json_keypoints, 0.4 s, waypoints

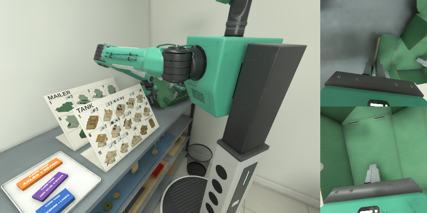R 647 -125 17, -2 36 -93, 97 25 8, 0. L 584 119 50, 7 -26 -96, 27 -92 27, 11. Base. Camera -410 548 547, 80 -40 -45, -43 -90 3
{"right": {"points": [649.4, -168.5, 129.2, 637.4, -127.8, 16.6, 656.7, -122.8, 18.1]}, "left": {"points": [575.1, 150.2, 165.5, 587.7, 104.2, 54.3, 579.3, 133.2, 45.7]}, "base": [0.0, 0.0, 0.000]}

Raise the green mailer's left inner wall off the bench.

{"right": {"points": [647.0, -167.0, 112.3, 633.6, -126.4, -0.3, 652.9, -121.4, 1.0]}, "left": {"points": [577.1, 150.1, 162.2, 588.8, 106.5, 50.3, 582.1, 129.9, 43.3]}, "base": [0.0, 0.1, 0.000]}
